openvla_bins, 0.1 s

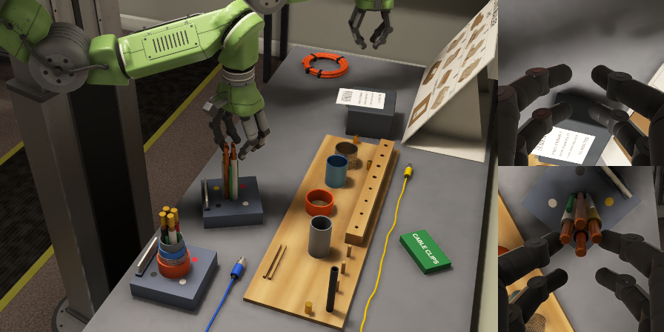R -19 -41 1172, 0 79 61, -78 -38 49, 26, tips 18 -20 147, 18 21 147, -18 20 147, -18 -20 147. L 310 -325 1525, 0 80 60, 100 -2 3, 15, tips 18 16 147, 18 -15 147, -18 -15 147, -18 15 147. Base. Camera 1626, 0 -79 -61

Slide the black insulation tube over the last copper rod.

129 120 121 128 128 128 51 128 128 128 128 128 128 128 128 128 128 128 128 128 128 128 128 128 128 31 128 128 128 128 128 128 128 128 128 128 128 128 128 128 128
